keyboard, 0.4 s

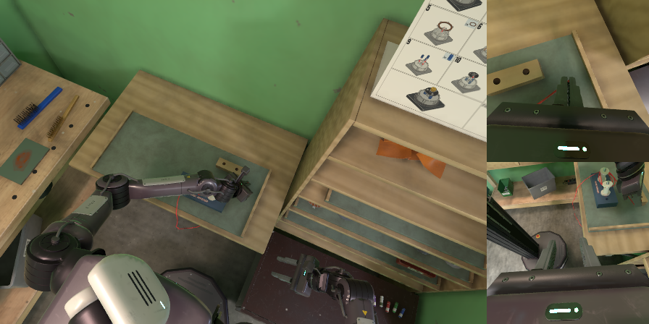R 200 1056 110, -71 64 30, 40 1 92, 41. L 113 1204 444, 45 79 41, 67 0 -74, 2. Base. Camera 1282, 7 91 41, 100 -8 0

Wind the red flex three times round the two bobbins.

L> a30 f5 s83 k2 e3 j1 x2
